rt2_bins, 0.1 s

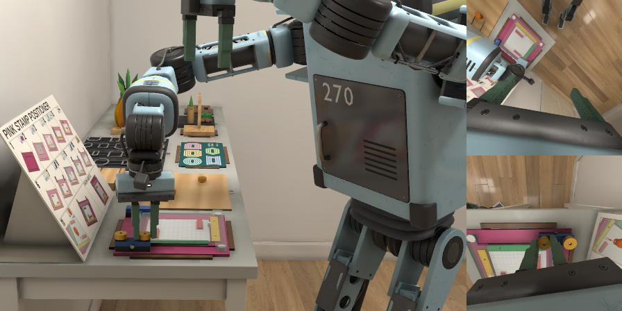R 498 -156 867, 1 0 -100, 96 -29 1, 24. L 431 -43 1228, 0 0 -100, 0 100 0, 110. Base. Camera 979 879 1325, -54 -81 -25, -84 55 4

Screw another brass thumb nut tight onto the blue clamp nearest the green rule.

0 127 128 128 127 129 127 214 128 128 128 128 128 128 0 128 128 128
